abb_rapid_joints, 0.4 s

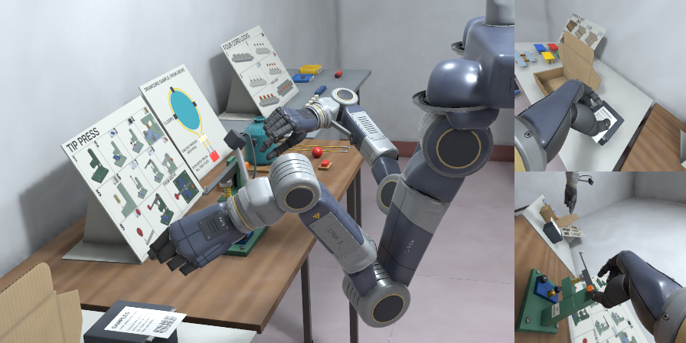R joints -12 34 48 94 64 -104 -94, 535 -153 187, 63 50 -59, -1 77 64, 17, tips 15 25 124, 15 69 125, 6 43 73, -10 40 66, -22 39 58. L joints 14 27 30 120 12 -88 42, 491 412 211, 72 -33 -62, -42 -91 0, 19, tips 15 -23 125, 15 -71 125, 6 -44 74, -10 -40 66, -22 -39 60. Torso joints 535. Base. Camera -61 1361 714, 36 -87 -33, -93 -36 -6
T_ROB_R: MoveAbsJ [-12.2,34.0,48.4,94.2,63.8,-104.0,-94.4], vmax, fine, tool0;
T_ROB_R: g_MoveTo 16.5;
T_ROB_R: Set_thumb [15.3,24.6,124.0];
T_ROB_R: Set_index [15.4,69.4,125.4];
T_ROB_R: Set_middle [6.4,42.8,73.4];
T_ROB_R: Set_ring [-9.8,39.8,65.9];
T_ROB_R: Set_little [-21.5,39.3,57.6];
T_ROB_L: MoveAbsJ [14.1,27.4,30.0,119.6,12.1,-88.1,41.5], vmax, fine, tool0;
T_ROB_L: g_MoveTo 19.4;
T_ROB_L: Set_thumb [15.4,-23.0,124.6];
T_ROB_L: Set_index [14.9,-71.0,125.4];
T_ROB_L: Set_middle [6.5,-43.7,74.1];
T_ROB_L: Set_ring [-10.2,-40.5,66.1];
T_ROB_L: Set_little [-21.6,-38.8,59.6];
Set_torso [534.6];
Set_base [0.0,0.0,0.0];

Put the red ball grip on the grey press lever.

T_ROB_R: MoveAbsJ [-9.6,33.1,45.2,95.1,65.9,-103.7,-92.6], vmax, fine, tool0;
T_ROB_R: g_MoveTo 16.7;
T_ROB_R: Set_thumb [15.3,24.4,124.0];
T_ROB_R: Set_index [15.5,69.0,125.0];
T_ROB_R: Set_middle [6.3,43.1,74.1];
T_ROB_R: Set_ring [-10.0,39.9,65.5];
T_ROB_R: Set_little [-21.5,39.2,58.5];
T_ROB_L: MoveAbsJ [14.1,27.5,30.0,119.6,12.1,-88.3,41.5], vmax, fine, tool0;
T_ROB_L: g_MoveTo 18.9;
T_ROB_L: Set_thumb [15.2,-23.1,124.6];
T_ROB_L: Set_index [14.8,-70.3,125.2];
T_ROB_L: Set_middle [6.4,-43.9,74.4];
T_ROB_L: Set_ring [-10.2,-40.5,66.3];
T_ROB_L: Set_little [-21.3,-38.7,59.6];
